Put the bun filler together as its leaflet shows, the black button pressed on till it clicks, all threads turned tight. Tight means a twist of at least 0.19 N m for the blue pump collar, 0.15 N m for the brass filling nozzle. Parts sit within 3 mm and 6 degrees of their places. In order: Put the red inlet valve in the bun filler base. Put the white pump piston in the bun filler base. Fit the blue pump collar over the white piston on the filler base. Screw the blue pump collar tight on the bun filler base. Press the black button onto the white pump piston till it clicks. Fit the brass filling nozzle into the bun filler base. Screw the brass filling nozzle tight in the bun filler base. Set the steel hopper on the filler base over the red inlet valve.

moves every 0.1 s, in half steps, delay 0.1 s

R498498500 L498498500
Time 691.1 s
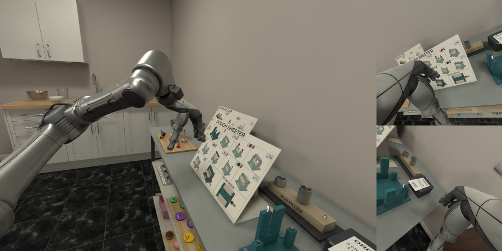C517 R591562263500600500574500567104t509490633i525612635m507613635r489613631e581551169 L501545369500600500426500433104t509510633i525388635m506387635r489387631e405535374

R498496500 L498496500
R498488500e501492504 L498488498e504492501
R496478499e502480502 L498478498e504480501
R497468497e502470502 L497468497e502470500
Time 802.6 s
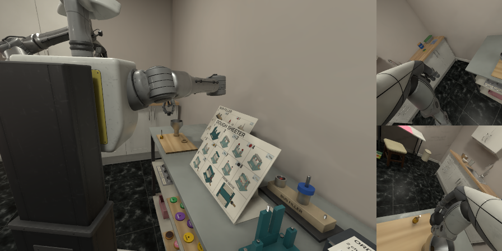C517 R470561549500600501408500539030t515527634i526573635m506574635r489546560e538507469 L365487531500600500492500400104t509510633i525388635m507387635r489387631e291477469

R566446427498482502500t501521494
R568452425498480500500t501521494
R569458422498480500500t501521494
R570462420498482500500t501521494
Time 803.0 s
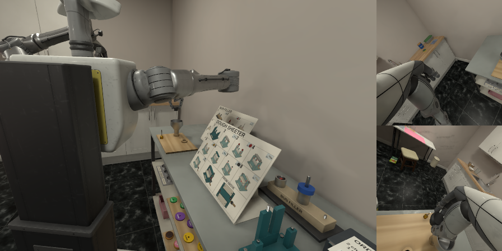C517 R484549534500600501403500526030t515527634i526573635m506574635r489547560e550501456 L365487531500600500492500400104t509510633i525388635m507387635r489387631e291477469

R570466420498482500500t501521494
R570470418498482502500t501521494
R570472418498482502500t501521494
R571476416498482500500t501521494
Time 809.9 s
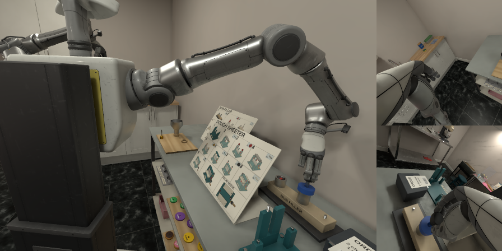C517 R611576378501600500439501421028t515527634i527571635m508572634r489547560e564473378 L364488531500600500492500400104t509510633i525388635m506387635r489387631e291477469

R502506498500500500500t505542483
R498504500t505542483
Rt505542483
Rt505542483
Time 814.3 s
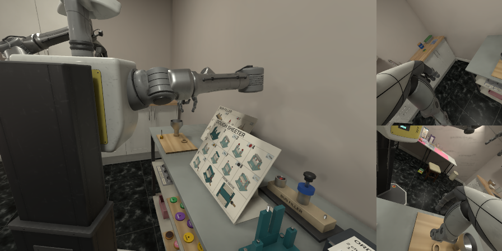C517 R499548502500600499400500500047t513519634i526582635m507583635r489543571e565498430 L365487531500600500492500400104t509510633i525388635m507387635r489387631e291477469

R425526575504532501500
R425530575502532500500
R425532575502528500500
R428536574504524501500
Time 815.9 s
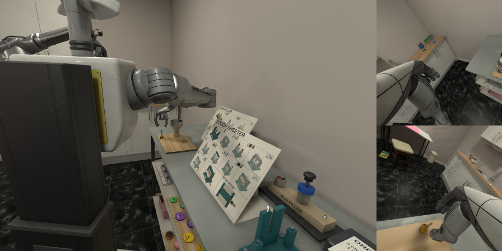C517 R454588550500600500406500533047t513519634i526582635m507583635r489543571e526525475 L365487531500600500492500400104t509510633i525388635m507387635r489387631e291477468

hold
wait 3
R503498497
hold
hold
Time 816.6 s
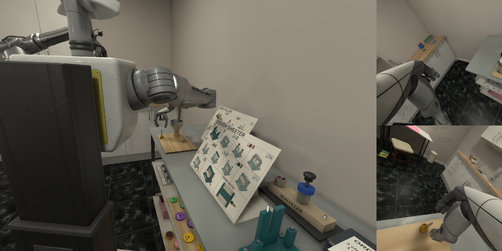C517 R454589550500600500406500533047t513519634i526582635m507583635r489543571e526526475 L364487531500600500492500400104t509510633i525388635m507387635r489387631e291477469

R501514496i500499500
R503532497500500498500t501504500i500496500m500497500
R502544498i500495500m500496500
R500548498t501504500i500495500m500496500
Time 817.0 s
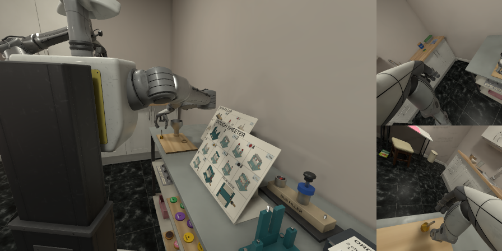C517 R455592550500600500406500533045t514520634i526581635m507582635r489543571e526528475 L364487531500600500492500400104t509510633i525388635m507387635r489387631e291477469

R499550496t500500501i499500500m500499500
R501550496t501509498i499496499m500496499r500500499
R500544498t500501500i500499500m500499500r500500501
R500538498t500503499r500500501
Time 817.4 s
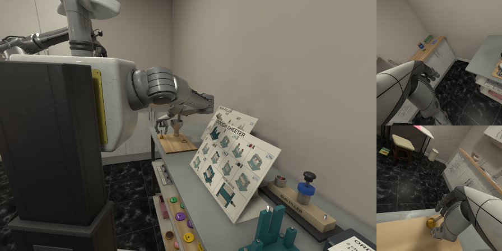C517 R455603550500600500406500533037t514524634i525577635m507578635r489543571e523534474 L365487531500600500492500400104t509510633i525388635m507387635r489387631e291477469

R500526498t501512498i500494499m500495499r500501498
R500516498t500499500i500501500m500500501r500500499
R501506496t500502500i500498500m500498500
Rt499492502i500504501m500502501r500500501
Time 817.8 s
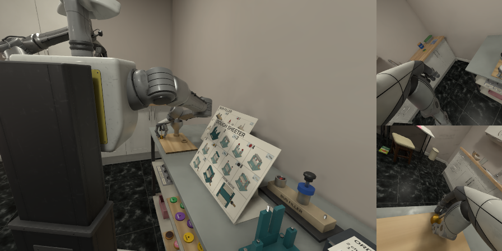C517 R455610550500600500406500533024t516533633i525572635m507574634r489544570e521538474 L365487531500600500492500400104t509510633i525388635m507387635r489387631e291477469

Rr500500501
R500498498
Rt500502500i500498500m500499500
Rt501507500i500495500m500495500
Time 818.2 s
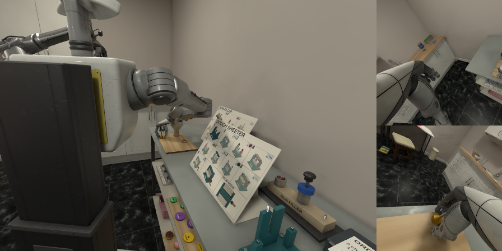C517 R455610550500600500406500533035t514525635i525576636m507576635r489543571e521538474 L364487531500600500492500400104t509510633i525388635m507387635r489387631e291477469

Ri500495500
Rt501505500i500495500m500495500
Rt501504500i500495500m500495500
Rt501504500i500494500m500495500
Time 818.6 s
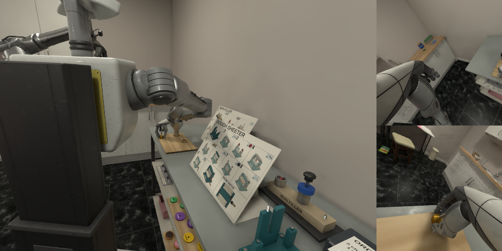C517 R455610550500600500406500533022t515532635i525570636m507571635r489543571e521538474 L364487531500600500492500400104t509510633i525388635m507387635r489387631e291477469

Rt500501500i500499500m500499500
Rt501509497i499496498m500497498r500500499
Rt502518494i499493497m500494497r500500497
Rt502522492i498490497m500491496
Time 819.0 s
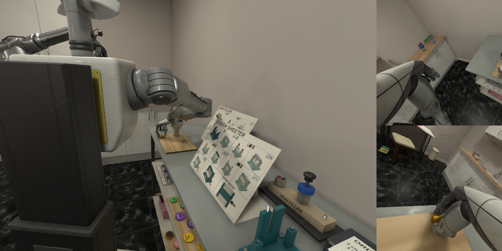C517 R455610550501600500406500533019t516533634i526569635m507569635r489543571e521538474 L364487531500600500492500400104t509510633i525388635m507387635r489387631e291477469

R500494498t502520493r500500497
R500482498t502520493i498489496m499490496r500500497
R501464496t501519494r500500497
R501436494t501519494i499488496r500500497
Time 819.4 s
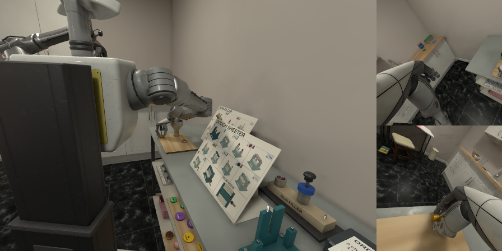C517 R455608550501600500406500533017t516535634i525569635m506569635r489543567e522537474 L364487531500600500492500400104t509510633i525388635m507387635r489387631e291477469

R506408491t501519494r500501497
R512392484t501520493r500501497 L501498496
R518390477500500502500t501520493i498489497r500501497
R524394468t501520493
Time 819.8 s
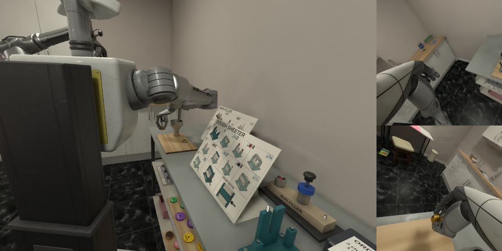C517 R456589548501600501406500533017t516535634i526568635m506568635r489544563e528527473 L364487531500600500492500400104t509510633i525388635m507387635r489387631e291477469

R532400460t501520494r500501498
R541408448t501520494
R549416439t501520493r500502499
R557428431t501520493
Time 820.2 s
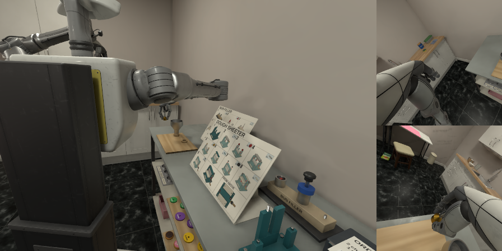C517 R464569539500600501406500533017t516535634i526568635m506568635r489545561e539514467 L365487531500600500492500400104t509510633i525388635m507387635r489387631e291477469

R561440424t501520493
R564454418t501519493
R566462417t501519493
R569470415498494500500t501519493
